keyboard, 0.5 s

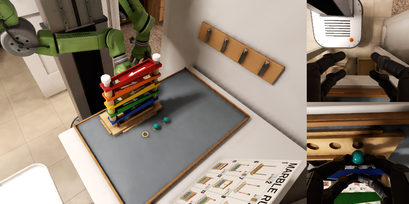R -40 618 558, 40 77 -50, 78 0 62, 19, tips 18 -17 146, 18 18 146, -18 6 142, -18 -7 142. L -31 635 762, -5 100 7, 79 0 61, 44, tips 19 30 146, 18 -30 147, -18 -30 146, -18 30 147. Base. Camera 1446, 4 76 65, 100 -6 0

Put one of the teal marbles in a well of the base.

R> d1 f11 x15 L> x1
